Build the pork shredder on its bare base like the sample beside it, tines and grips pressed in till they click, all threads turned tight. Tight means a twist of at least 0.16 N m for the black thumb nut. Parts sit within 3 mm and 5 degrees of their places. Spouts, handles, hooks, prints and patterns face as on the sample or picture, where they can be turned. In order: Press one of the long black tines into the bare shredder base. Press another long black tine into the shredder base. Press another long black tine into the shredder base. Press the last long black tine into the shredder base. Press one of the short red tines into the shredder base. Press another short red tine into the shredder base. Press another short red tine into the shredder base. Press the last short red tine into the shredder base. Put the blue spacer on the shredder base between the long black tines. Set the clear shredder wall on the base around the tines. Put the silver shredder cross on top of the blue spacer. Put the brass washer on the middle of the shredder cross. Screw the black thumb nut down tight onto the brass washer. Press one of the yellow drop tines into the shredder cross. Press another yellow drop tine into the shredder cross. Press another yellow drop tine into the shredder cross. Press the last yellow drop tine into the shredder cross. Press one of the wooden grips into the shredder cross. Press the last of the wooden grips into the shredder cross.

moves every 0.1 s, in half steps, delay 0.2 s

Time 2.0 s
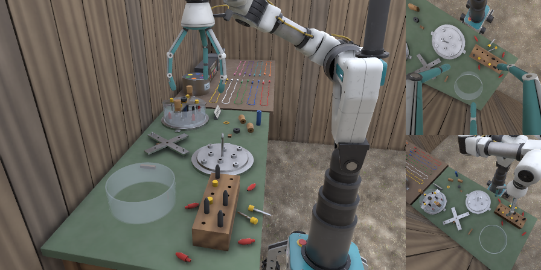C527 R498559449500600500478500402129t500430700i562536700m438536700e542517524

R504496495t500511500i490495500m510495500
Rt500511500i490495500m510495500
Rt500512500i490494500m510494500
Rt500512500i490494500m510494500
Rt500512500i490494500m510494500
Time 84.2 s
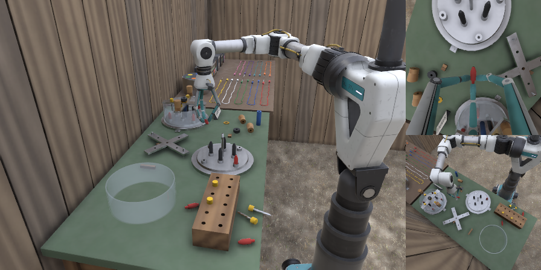C527 R501633550501600500402501522015t500486699i511507699m488506699e584558584

R504554497i496496498m505498498
R503536499
R501522498
R502512496
hold
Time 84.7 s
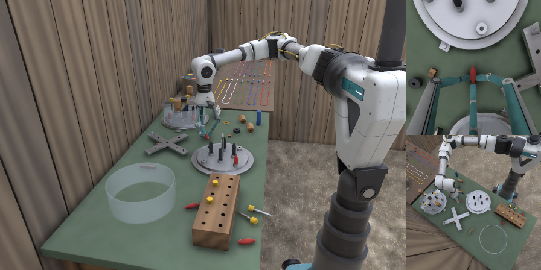C527 R501650550500600500402500522015t500486699i512506699m489507699e582559583

hold
hold
R503496499t500503499i496498499m503498499
Rt500501500i499499500m501499500
Rt500499500i501500500m499500500
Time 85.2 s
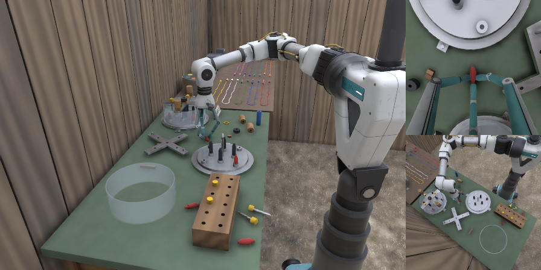C527 R501651550500600500402500522015t500486699i512506699m489507699e582559583

Rt500498500i501500500m499501500
Rt500498500i502501500m498501500
Rt500498500i502501500m498501500
Rt500498500i503502500m498501500
Rm498501500
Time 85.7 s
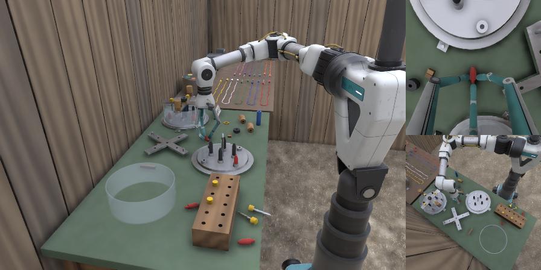C527 R501651550500600500402500522019t500483699i514507699m487508699e582559583

Rt500499500m498501500
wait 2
R503480499
R503464499
R502448496502506501500
R503446495504512502500
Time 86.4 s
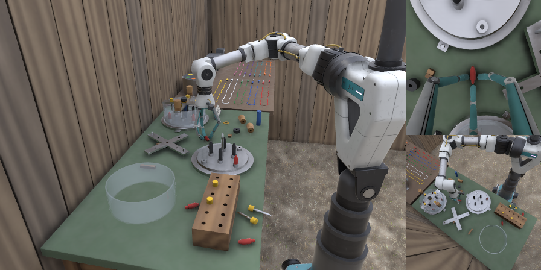C527 R501650550500600500402500522025t500481699i516509699m484509699e583559584

R503456495507524503500
R503472493509532504500
R503486493511540505500
R503494493513542506500
R503498493512544508500
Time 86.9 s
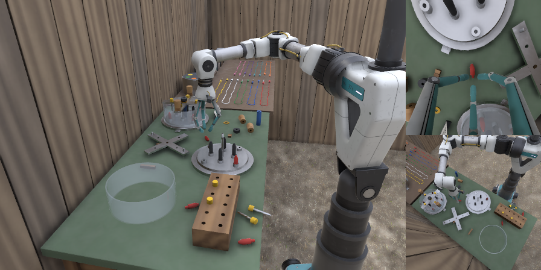C527 R501641550499600503406497534025t500481699i516509699m484509699e583558584

R504498491511544510500
R504498491511544510500
R504498491511544510500
R503498493510544511500
R503500493512542512500
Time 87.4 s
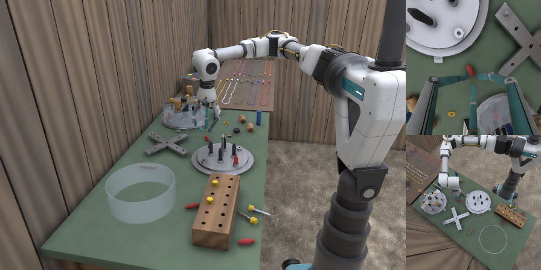C527 R502641549495599513422488562025t500481699i516509699m484509699e582558583

R503500493511542514500e488492497
R504500491511542514500
R503498493508544515500
R505500494508544515500
R503500493508542515500
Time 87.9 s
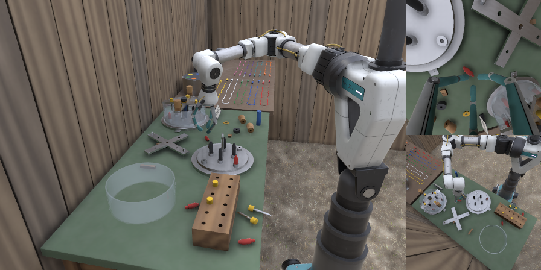C527 R502641549492597524451475583025t500481699i516509699m484509699e578556582

R504500491509542518500
R504498491509542518500
R504498491509542519500
R503498493509540519500
R503500493508540521500
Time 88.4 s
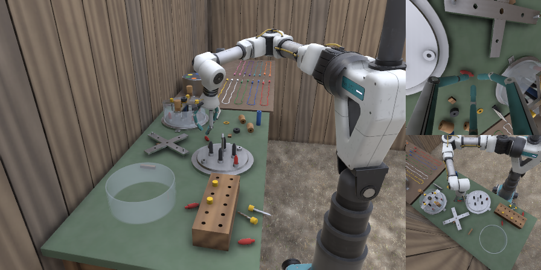C527 R502642548490594533480466592025t500481699i516509699m484509699e576556581

R503500493508540521500e483496494
R503500493507540523500e482494492
R503500493507540523500
R503500493507540523500
R505500494506538525500
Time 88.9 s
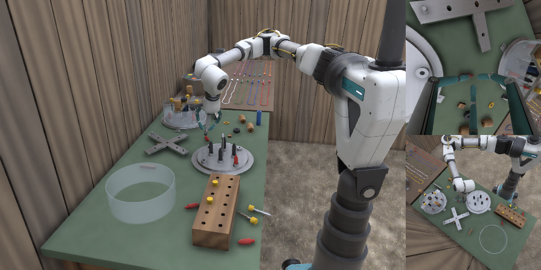C527 R502642548487590542514460591025t500481699i516509699m484509699e571555580

R504500491506538525500
R503500493505538527500
R503500493506538525500
R503500493506534525500
R503500493506532525500
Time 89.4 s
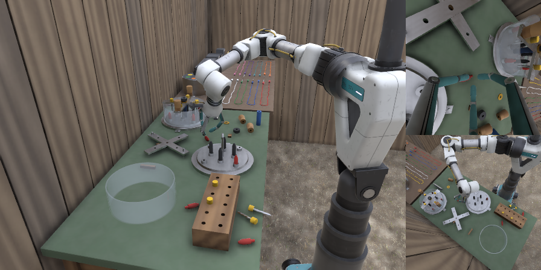C527 R502642547484584551550463578025t500481699i516509699m484509699e565555577

R503498495504524520500
R504498495502518514500
R502498496
R502498496
hold
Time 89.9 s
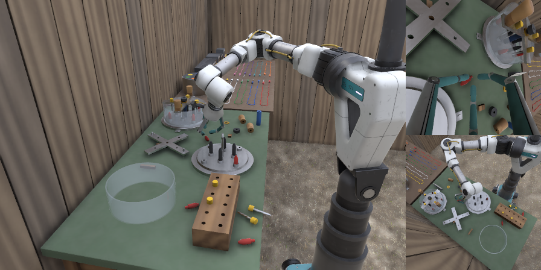C527 R502642547482580557570469565025t500481699i516509699m484509699e562556575

hold
R505510498502500501500
R506524496
R506532496
R504532497
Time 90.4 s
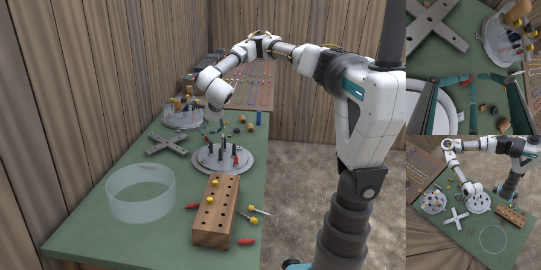C527 R503643546482580558571470564025t500481699i516509699m484509699e561556575

R503526499e496504498
R503522499t500502500i497499500m501499500
R503516499t500505500i496498500m503498500
R502510496i496498500
Rt500504500i496498500m503498500
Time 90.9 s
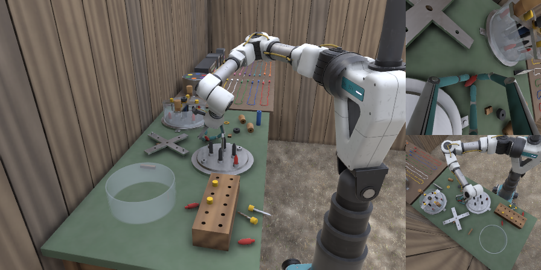C527 R503650546482580558571469564022t500482699i515509699m484509699e559558574

Rt500499500i499500500m499500500
Rt500503499i495497498m504496499
R504502500t500504499i493496497m506495498
hold
R504498500
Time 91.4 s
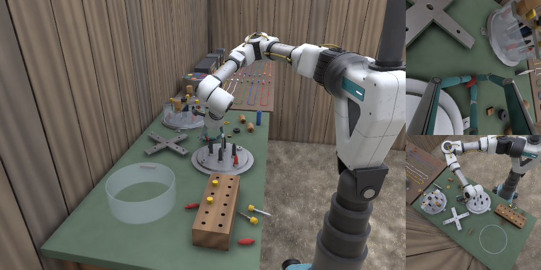C527 R503651546482579558571470564015t500487699i512507699m487508699e559558574

R503484499
R503464499
R503432499i498499500m503496499
R502404496498500499500t500503499i499500500
R502384486494500499500
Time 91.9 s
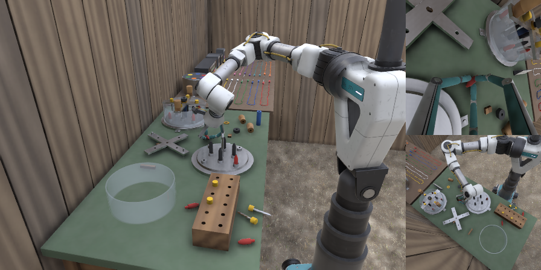C527 R503648546482580558570469564013t500487699i510506698m488508699e560557574

R504380469488500497500
R507396448477500492500e513468501
R507420428468500487500e504470497
R507450413462500487500i499498500m504495498
R506472406458500487500i500499500m503495498
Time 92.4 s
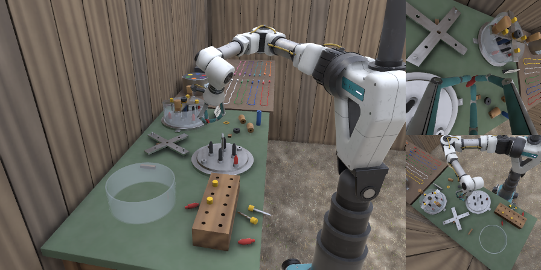C527 R504624538485587547569475568013t500487699i510506699m487508699e564550576

R507486404456500486500
R507492404456500486500
R507496404456500486500
R506498406456500486500
R506498406456502486500
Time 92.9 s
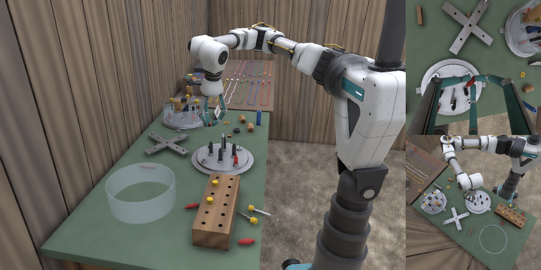C527 R505621516495598517567491573014t500487699i510506699m487507699e561549575

R508500407456500486500e493512497
R506500406456500486500
R507500404456500486500
R509500405456500486500
R509502405456500486500
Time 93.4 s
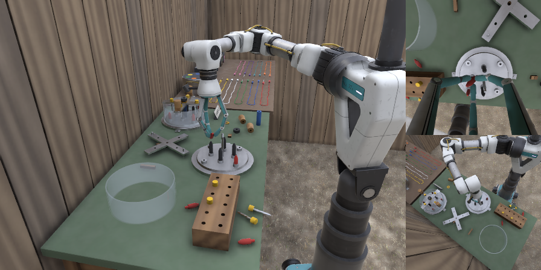C527 R507621495504599487567506574014t500487699i510506699m487507699e559551574

R506502406456500486500
R506502406456502486500
R507504404456500486500e489534495
R508504407455500488500e488534492
R507506415461500489500
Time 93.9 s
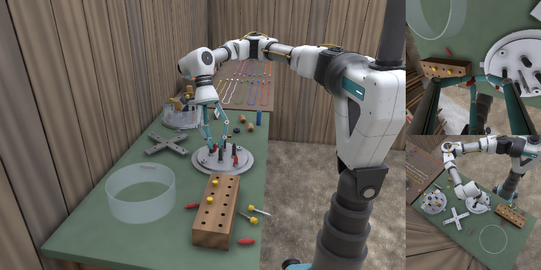C527 R508622472515589456569522568014t500487699i510506699m487507699e556557572

R507510428467502491500
R506518450477502494500
R505524469485502495500
R504520486
hold
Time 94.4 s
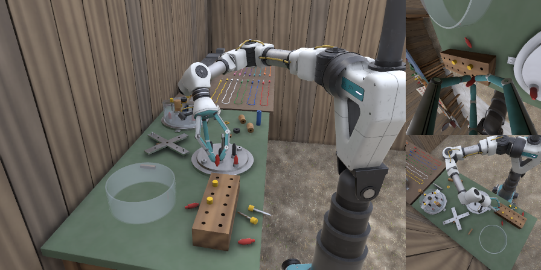C527 R510623455521574435572534561014t500487699i510506699m487507699e552564570

R502502496499500502500
hold
hold
R503510499499500502500
R503522499496500503500
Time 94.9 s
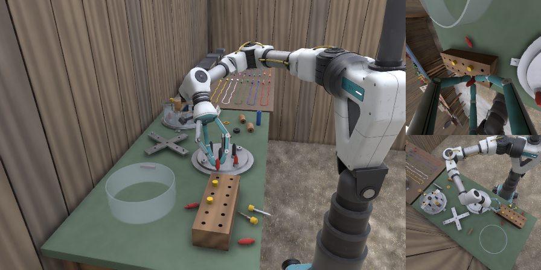C527 R510626454521572434572535560014t500487699i510506699m487507699e552566570

R503530499496500505500
R501530498494500504500
R501522498496500503500
R502518496
R502512496
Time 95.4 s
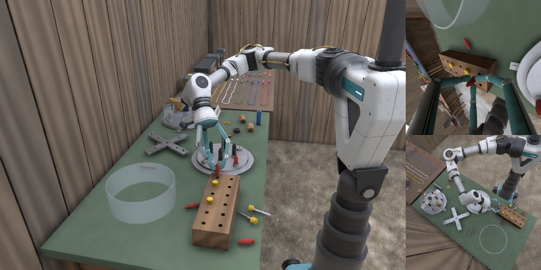C527 R510631454519570432571538559014t500487699i510506699m487507699e554569570

R504510497
R503506499
hold
hold
hold
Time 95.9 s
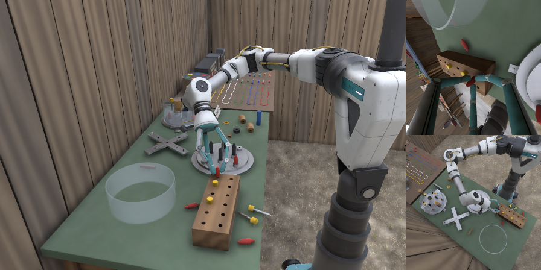C527 R510634454519570431571539559014t500487699i510506699m487507699e554570570

R502500496
R502502496m503497499
Rt500501500m501499500
R503498499t500499500i501500500m499500500
R503494499t500498500i501501500m499500500
hold
Ri501501500
